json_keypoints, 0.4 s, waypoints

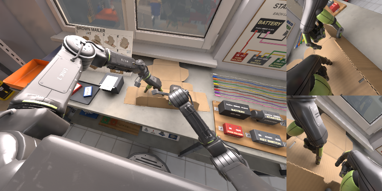R 499 -36 48, 12 -2 -99, 99 0 12, 39, tips 16 11 116, 15 86 119, 6 44 74, -10 40 66, -22 39 59. L 532 73 12, 1 0 -100, -9 100 0, 75, tips 11 13 122, 16 -109 122, 6 -44 74, -10 -40 66, -22 -39 60. Base. Head 16 54. Camera 91 20 595, 56 16 -81, 28 -96 0
{"right": {"points": [484.7, -34.0, 167.3, 470.1, -35.7, 44.6, 528.7, -36.0, 51.9], "thumb": [16.4, 10.6, 115.9], "index": [14.9, 85.6, 118.6], "middle": [6.2, 43.7, 74.4], "ring": [-10.2, 40.0, 66.1], "little": [-21.5, 39.2, 59.3]}, "left": {"points": [529.8, 72.4, 131.7, 527.0, 119.9, 11.8, 536.0, 25.6, 11.7], "thumb": [11.3, 13.1, 122.3], "index": [16.1, -109.1, 122.3], "middle": [6.1, -44.0, 73.8], "ring": [-9.9, -40.2, 66.4], "little": [-21.6, -39.3, 59.9]}, "base": [0.0, 0.0, 0.000], "head": [0.280, 0.947]}

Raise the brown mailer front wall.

{"right": {"points": [465.7, -34.9, 175.7, 456.1, -36.4, 52.2, 516.5, -36.7, 62.7], "thumb": [16.7, 8.6, 117.0], "middle": [6.2, 43.7, 74.6], "ring": [-10.2, 40.0, 66.3], "little": [-21.5, 38.5, 59.5]}, "left": {"points": [528.1, 74.0, 125.8, 524.7, 112.9, 5.6, 532.7, 33.8, 6.1], "thumb": [19.3, 5.3, 125.1], "index": [16.1, -100.3, 125.4], "middle": [6.1, -44.0, 74.8], "ring": [-10.0, -40.0, 66.9], "little": [-21.2, -39.6, 59.7]}, "base": [-0.1, -0.1, 0.000]}
